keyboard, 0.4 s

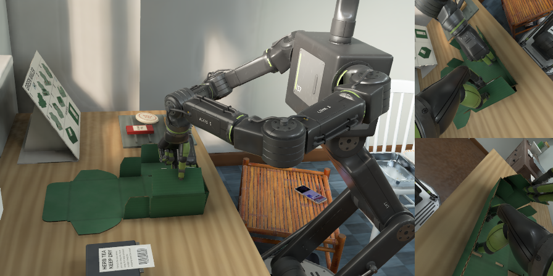R -14 717 1231, -3 99 11, 20 11 -97, 64, tips 15 7 124, 24 86 126, 6 87 126, -10 41 66, -21 39 59. L -30 621 1080, 9 93 -36, 24 -37 -90, 0, tips 16 -38 123, 23 -49 125, 6 -49 125, -10 -43 56, -22 -41 51. Base. Camera 739, 3 42 91, 100 -7 0

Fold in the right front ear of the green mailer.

R> z5 L> a1 w4
